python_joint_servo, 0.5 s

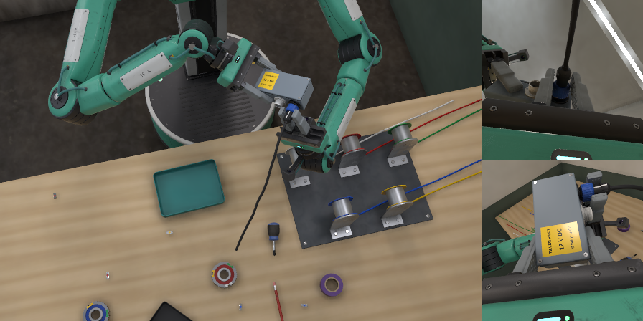R joints 71 28 -56 125 47 -64 -139, 550 52 419, 58 73 -37, 77 -63 -5, 60. L joints 56 19 -55 72 26 80 4, 638 65 440, -25 -36 90, 58 69 43, 24. Torso joints 664. Base. Camera 1112 -187 1519, -34 10 -93, 25 97 2
right.servo_j([1.231, 0.484, -0.975, 2.182, 0.825, -1.119, -2.420])
right.gripper.move(0.060)
left.servo_j([0.972, 0.335, -0.968, 1.262, 0.458, 1.402, 0.061])
left.gripper.move(0.024)
torso.move(0.664)
base.move(0.000, 0.000, 0.000)

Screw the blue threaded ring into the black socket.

right.servo_j([1.228, 0.483, -0.974, 2.185, 0.813, -1.117, -2.416])
right.gripper.move(0.050)
left.servo_j([0.969, 0.338, -0.967, 1.268, 0.458, 1.399, 0.060])
left.gripper.move(0.041)
